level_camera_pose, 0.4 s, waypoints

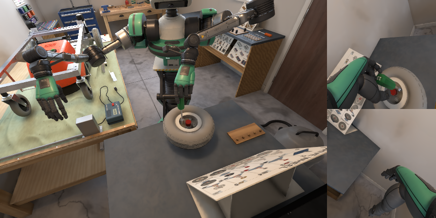R -448 409 471, 0 100 0, 39 0 -92, 95, tips 15 -8 124, 21 102 126, 4 102 125, -12 103 122, -27 100 104. L 43 425 524, -1 100 0, 33 1 94, 34, tips 15 -13 124, 15 -80 125, 6 -43 75, -10 -40 66, -21 -39 60. Base. Camera 690, -5 69 73, 100 7 0
R388602368500600500539500408095t500500500i500500500m500500500r500500500l500500500 L511606381499600500533501594034t500500500i500500500m500500500r500500500l500500500 B500500500

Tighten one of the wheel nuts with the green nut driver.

R388602368500600500539500408096t500499500i500501499l500501499 L511606381499600500533501594032t500497500i500502500
